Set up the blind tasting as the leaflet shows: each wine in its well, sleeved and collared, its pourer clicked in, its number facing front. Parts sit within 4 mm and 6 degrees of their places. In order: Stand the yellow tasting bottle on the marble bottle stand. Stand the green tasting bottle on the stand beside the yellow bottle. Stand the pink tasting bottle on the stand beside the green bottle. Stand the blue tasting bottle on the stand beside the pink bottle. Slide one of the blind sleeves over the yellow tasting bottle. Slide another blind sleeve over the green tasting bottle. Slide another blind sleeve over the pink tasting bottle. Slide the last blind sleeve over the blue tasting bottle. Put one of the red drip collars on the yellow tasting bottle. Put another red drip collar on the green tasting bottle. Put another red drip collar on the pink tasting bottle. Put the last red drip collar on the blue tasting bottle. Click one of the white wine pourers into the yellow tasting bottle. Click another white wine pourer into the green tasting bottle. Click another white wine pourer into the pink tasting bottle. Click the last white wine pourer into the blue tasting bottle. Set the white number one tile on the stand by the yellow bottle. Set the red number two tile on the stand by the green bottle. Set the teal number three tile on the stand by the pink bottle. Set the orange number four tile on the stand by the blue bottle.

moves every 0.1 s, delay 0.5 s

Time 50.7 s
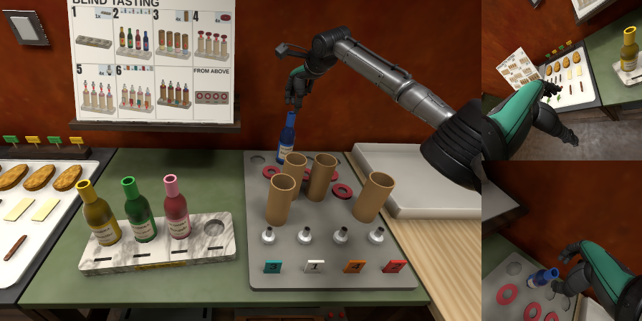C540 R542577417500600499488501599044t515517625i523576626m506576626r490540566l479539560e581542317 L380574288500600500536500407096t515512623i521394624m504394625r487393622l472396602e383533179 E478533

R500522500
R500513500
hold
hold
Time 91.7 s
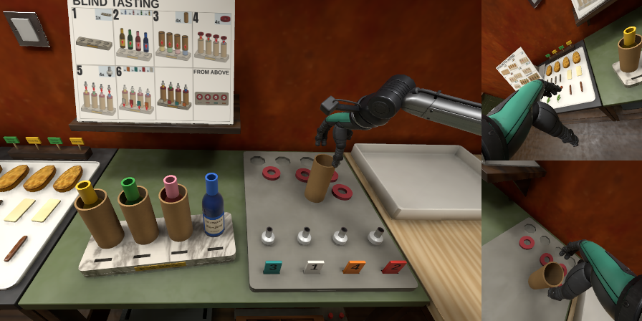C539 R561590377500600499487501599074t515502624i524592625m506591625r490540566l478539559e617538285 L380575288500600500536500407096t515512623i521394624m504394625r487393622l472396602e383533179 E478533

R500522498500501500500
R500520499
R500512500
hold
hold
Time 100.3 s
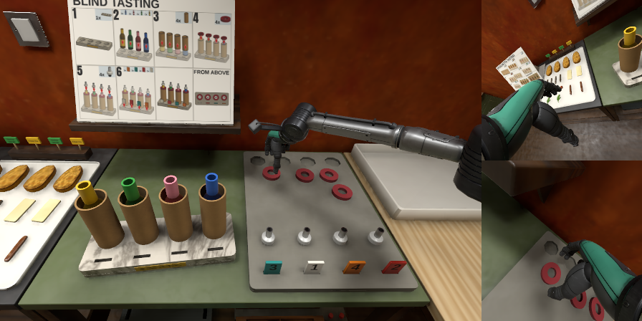C540 R530616397500600498487502599074t515502625i523591626m506591626r490540566l478540559e589547312 L380575288500600500536500407096t515512623i521394624m504394625r487393622l472396602e383533179 E478533

hold
R500501500
R501508500
R501516500
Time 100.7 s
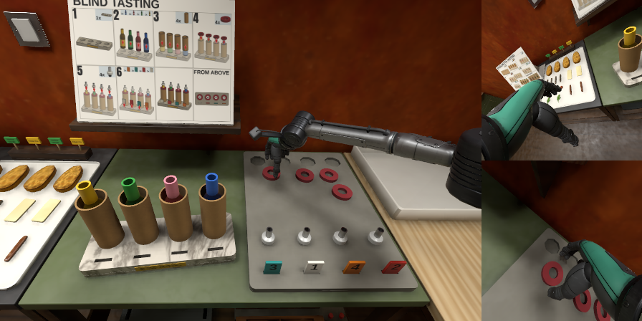C539 R530620398500600499488501599074t515502625i523591626m506591626r490540566l478540559e588548312 L380575288500600500536500407096t515512623i521394624m504394625r487393622l472396602e383533179 E478533

R500519500
R501517500
R500509500
hold
R500503499
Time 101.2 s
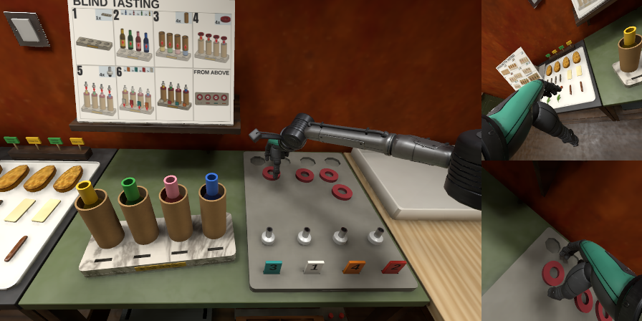C539 R530623399500600499488501599074t515502625i523591626m506591626r490540566l478540559e588549312 L380575288500600500536500407096t515512623i521394624m504394625r487393622l472396602e383533179 E478533

hold
Rt500501500i500498500m500497500
R501501499t500507500i500493500m500492500e500496501
R501499499t500510500i500489500m500488501
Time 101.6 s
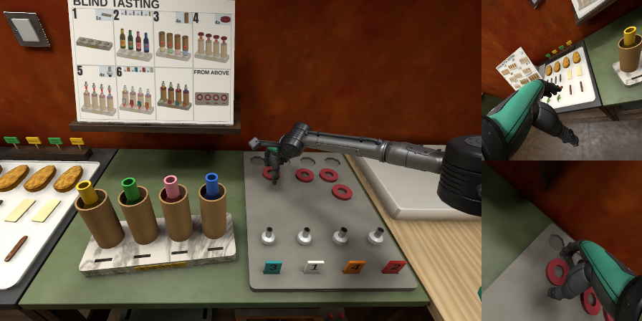C539 R530628399500600500488500599074t515502625i523591626m506591625r490540566l478540559e586551313 L380575288500600500536500407096t515512623i521394624m504394625r487393622l472396602e383533179 E478533

Rt500510500i500489500m500488501
Rt500510500i500495500m500495500
Rt500498500i500495500m500495500
R500498500t500503500i500498500m500497499
R499487499t500510499i500494499m500493498r500500497l501500498
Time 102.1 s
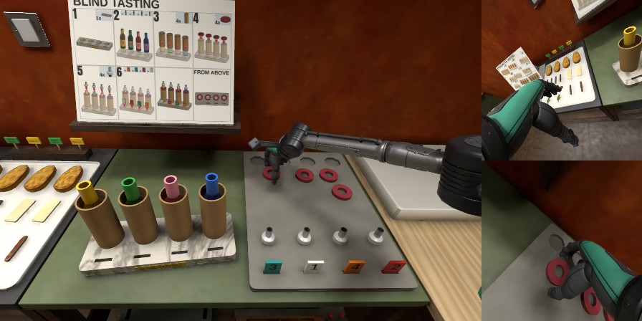C539 R530628399500600500488500599070t515504625i523589626m506590625r490540566l478540559e586551313 L380575288500600500536500407096t515512623i521394624m504394625r487393622l472396602e383533179 E478533

R499473498t501519498i500494499m500493498
R497459495r500500497l501501497
R494449491t501519497i499491499m500491498r500500497
R491446484r500500497l501500498
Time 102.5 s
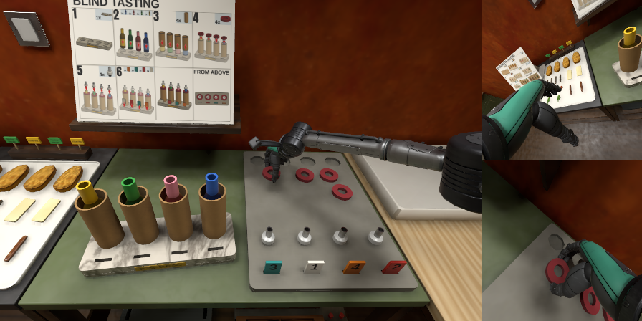C539 R530627399500600500488500599054t515511625i523581626m506581626r490540566l478540559e587550313 L380575288500600500536500407096t515512623i521394624m504394625r487393622l472396602e383533179 E478533

R487448479r500500497l500500498e510481495
R482452473t502518498r500500497l500500498
R478456468
R474463464r500501497l500501498
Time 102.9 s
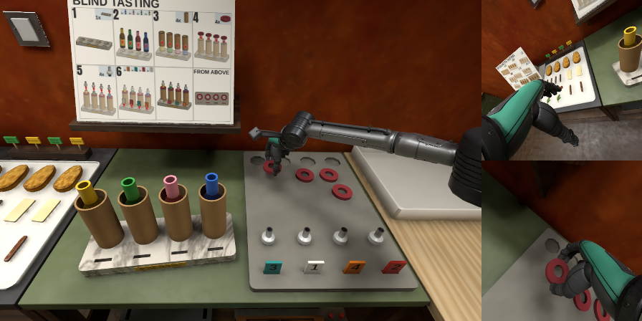C540 R530617397500600500488500599052t515512625i524579625m506579625r490540563l479540557e589547312 L380575288500600500536500407096t515512623i521394624m504394625r487393622l472396602e383533179 E478533

R471467463
R466471463
R462475463499499500500r499501499l500501498e484488510
R458480465
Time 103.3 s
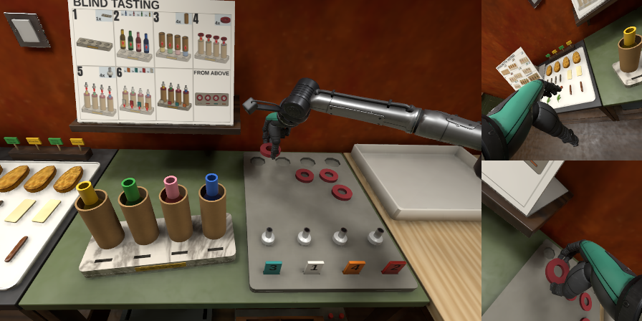C539 R524596389500600500488500599051t515512624i524579625m506579625r490540560l479540555e594540310 L380575288500600500536500407096t515512623i521394624m504394625r487393622l472396602e383533179 E478533

R455483467
R451486470r500502499
R450488473e459490516
R449489476
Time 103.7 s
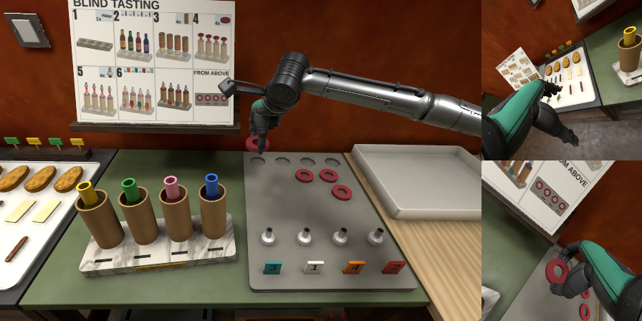C539 R512581374500600500488500599051t516512624i524579625m506579625r490541557l478541553e593537310 L380575288500600500536500407096t515512623i521394624m504394625r487393622l472396602e383533179 E478533

R448489477499500500500
R447490479
R446491480e448490504
R446491481
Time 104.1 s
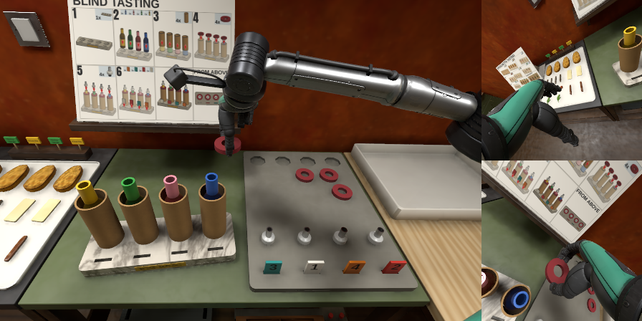C539 R494573360500600500487500599051t516512624i524579625m506579625r490542556l478542551e581532316 L380575288500600500536500407096t515512623i521394624m504394625r487393622l472396602e383533179 E478533

R446492482
R446496482
R447501482
R449511482e451502485
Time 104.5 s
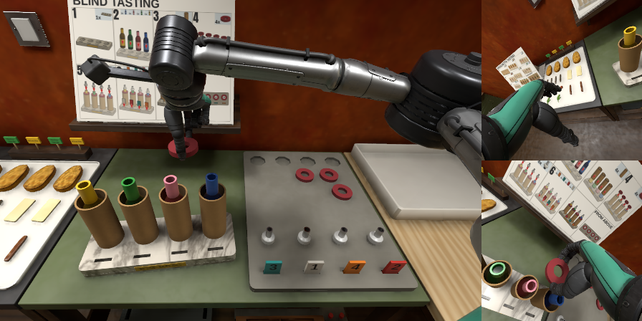C539 R471569350500600499488501599051t516512624i524579625m506578625r490543556l478542551e561529322 L380575288500600500536500407096t515512623i521394624m504394625r487393622l472396602e383533179 E478533

R454519483e456506484
R467522488e468508487
R482522493
R493513498
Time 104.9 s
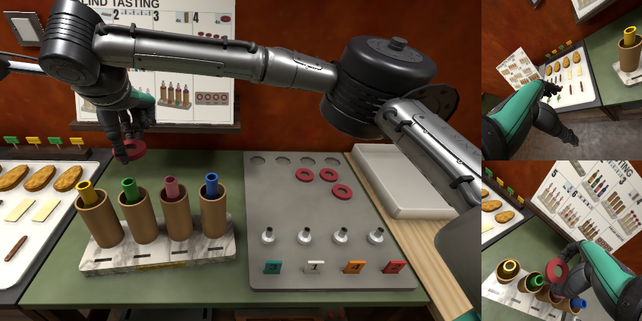C539 R448566342500600499488501599051t516512624i524579625m506578625r490543556l478542551e537526320 L380575288500600500536500407096t515512623i521394624m504394625r487393622l472396602e383533179 E478533

R499507499
hold
hold
hold
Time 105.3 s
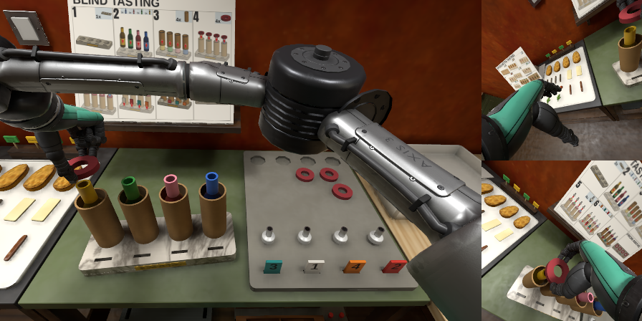C540 R429572335501600499488501599051t516512624i524579625m506578625r490543556l478542551e519528314 L380575288500600500536500407096t515512623i521394624m504394625r487393622l472396602e383533179 E478533

R502506500500500501500
R504511500
R504512501500500501500
R502510501
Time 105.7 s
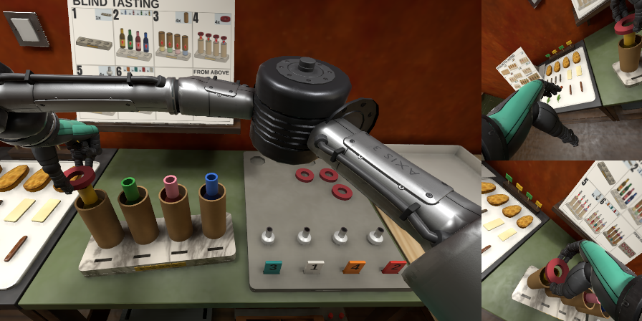C539 R427576334500600500488500599051t516512624i524579625m506578625r490543556l478542551e517530313 L380575288500600500536500407096t515512623i521394624m504394625r487393622l472396602e383533179 E478533

R500514500
R499519500
R500520500
R500518500
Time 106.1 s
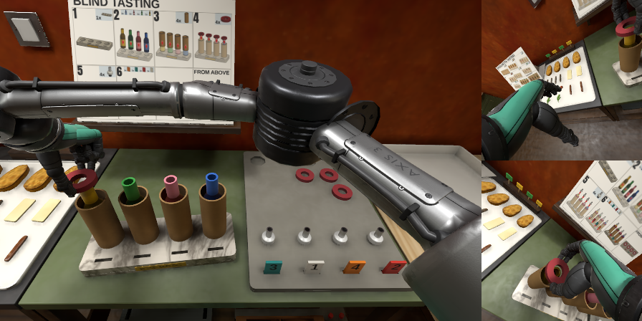C539 R428579334499600500487500599051t516512624i524579625m506578625r490543556l478542551e518531314 L380575288500600500536500407096t515512623i521394624m504394625r487393622l472396602e383533179 E478533

R501511500
hold
R500501499
hold
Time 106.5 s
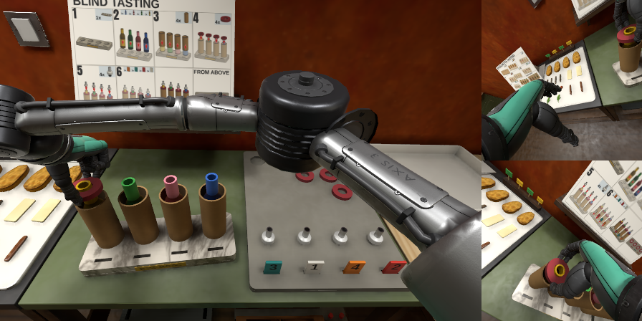C539 R428585334498600500487500599051t516512624i524579625m506578625r490543556l478542551e519535314 L380575288500600500536500407096t515512623i521394624m504394625r487393622l472396602e383533179 E478533

R500501500t501514498i499493499m500494499
Rt500505500i500498500m500498500
R500500500t500499500i500501500m500501500
Rt500499500i500501500m500501500
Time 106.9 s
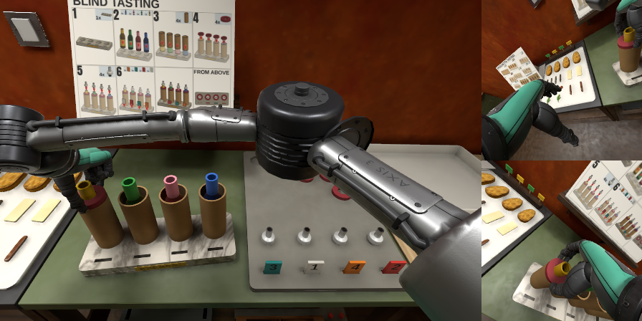C539 R428590335498600500487500599051t516512624i524579625m506578625r490543556l478542551e519537314 L380575288500600500536500407096t515512623i521394624m504394625r487393622l472396602e383533179 E478533

R500498499t500498500i500502500m500502500
R500490499t500498500i500502500m500502500e500492500
R501480500t500495500i500506500m500506500r500499501l500499501
R505477502t500492500i500510500m500510500r500499502l500500503
R510478504t500494500m500509500r500498506l500499504
R522476510r500499504l501498506
R534474515r500499506
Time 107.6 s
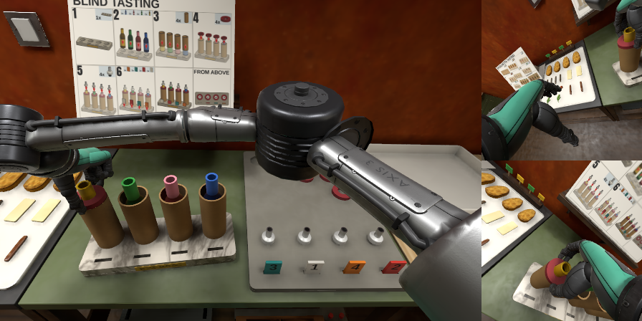C539 R428589334498600499487500599056t516510624i524581625m506581625r490543556l478542551e519537314 L380575288500600500536500407096t515512623i521394624m504394625r487393622l472396602e383533179 E478533

R543478519r500499505l500499502e541487513
R548485520l500500502
R550494520r500500502
R550501520r500500501
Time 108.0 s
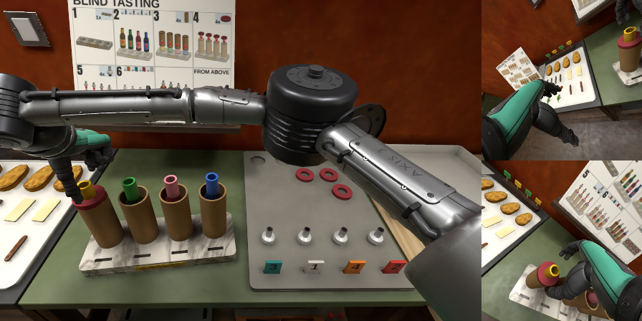C539 R431580336498600500487500599073t516503625i524591625m506590625r490541560l478541554e521532315 L380574288500600500536500407096t515512623i521394624m504394625r487393622l472396602e383533179 E478533

R550506520
R550508520500500499500l501499501e549503499
R551508519e547503496
R551507519e548503492
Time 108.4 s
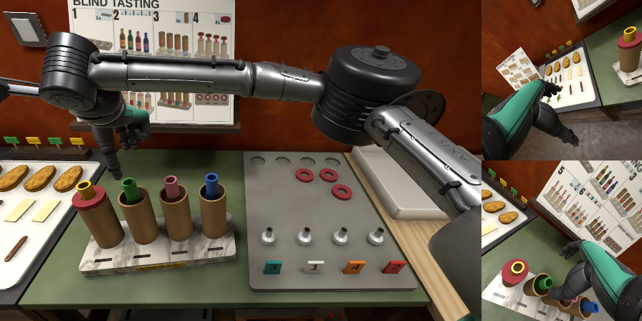C539 R450572344498600500487500599074t515502624i524591625m506591625r490540565l478540558e538528320 L380575288500600500536500407096t515512623i521394624m504394625r487393622l472396602e383533179 E478533

R551507519
R551505520
R550510520
R549511520
